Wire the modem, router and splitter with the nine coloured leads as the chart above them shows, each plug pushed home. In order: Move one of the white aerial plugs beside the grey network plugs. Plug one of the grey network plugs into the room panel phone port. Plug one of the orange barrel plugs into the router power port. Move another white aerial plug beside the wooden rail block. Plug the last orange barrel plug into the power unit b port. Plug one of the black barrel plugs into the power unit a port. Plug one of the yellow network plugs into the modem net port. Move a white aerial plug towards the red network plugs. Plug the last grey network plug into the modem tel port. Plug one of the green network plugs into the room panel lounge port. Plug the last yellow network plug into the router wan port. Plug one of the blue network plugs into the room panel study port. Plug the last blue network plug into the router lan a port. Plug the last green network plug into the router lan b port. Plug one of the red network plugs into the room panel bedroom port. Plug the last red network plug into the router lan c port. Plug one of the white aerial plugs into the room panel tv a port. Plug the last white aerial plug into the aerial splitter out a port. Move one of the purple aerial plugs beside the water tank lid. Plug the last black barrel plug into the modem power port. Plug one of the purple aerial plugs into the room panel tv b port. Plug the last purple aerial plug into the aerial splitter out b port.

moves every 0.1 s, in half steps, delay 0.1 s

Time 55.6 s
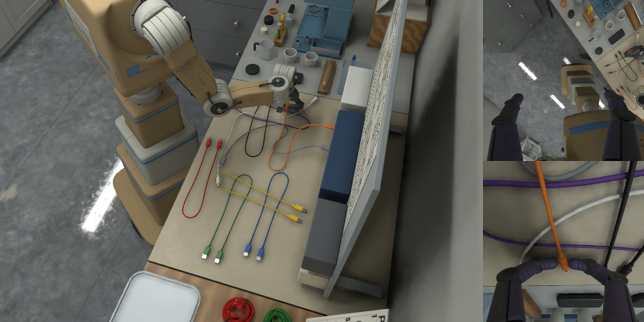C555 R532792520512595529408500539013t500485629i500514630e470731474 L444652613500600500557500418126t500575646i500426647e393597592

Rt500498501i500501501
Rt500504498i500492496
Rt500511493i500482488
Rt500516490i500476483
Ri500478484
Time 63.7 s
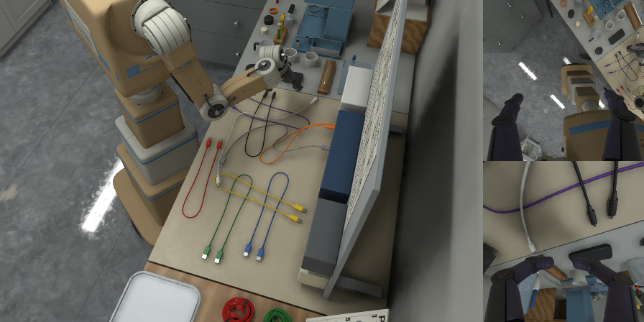C555 R533775531532588534427500568026t500478630i500521631e465733472 L445652613500600500557500418126t500575646i500426647e393597592

R442522537495442504500
R457528528496450502500
R475528515501460503500
R488518504502476501500
R496508500503490499500
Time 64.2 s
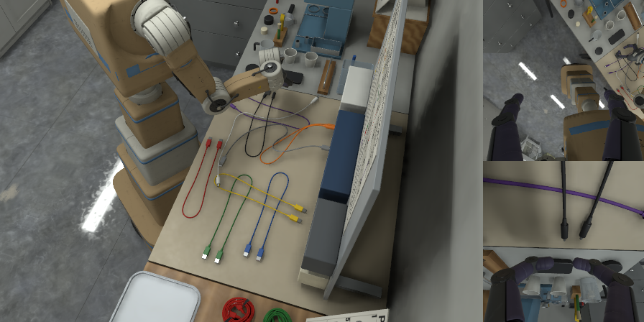C555 R521782539513589543404500530026t500478630i500521631e467732477 L445653613500600500557500418126t500575646i500426647e393597592

hold
hold
hold
R502504515
R507512527500498500500
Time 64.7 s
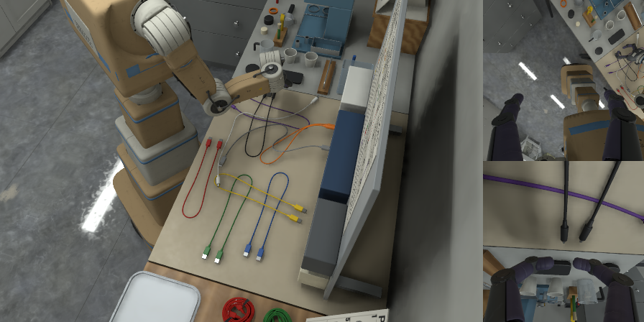C555 R521783539512589544404500527026t500478630i500521631e468732476 L445652613500600500557500418126t500575646i500426647e393597592

R509518531
R507522530
R504524521
R500522507
R496512488
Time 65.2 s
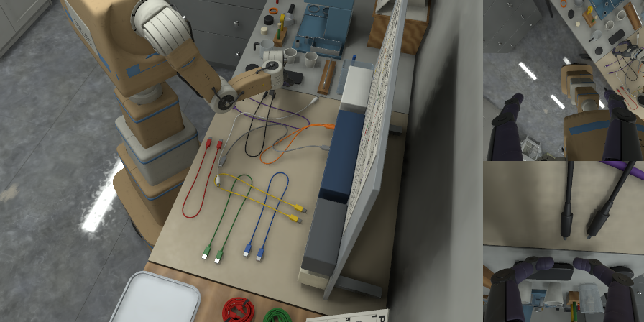C555 R523789547511589544403499526026t500478630i500521631e472730477 L445653613500600500557500418126t500575646i500426647e393597592

R492504471
R489498465
R487498464
R489496465e484506488
R490498466
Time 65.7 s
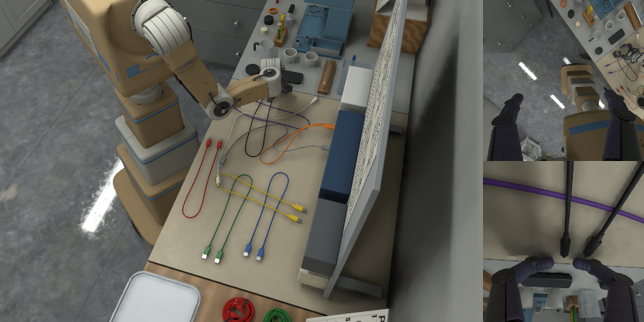C555 R521791539512589544404500526026t500478630i500521631e469732472 L445652613500600500557500418126t500575646i500426647e392597592

R488500467
R488500469
R492498479
hold
hold
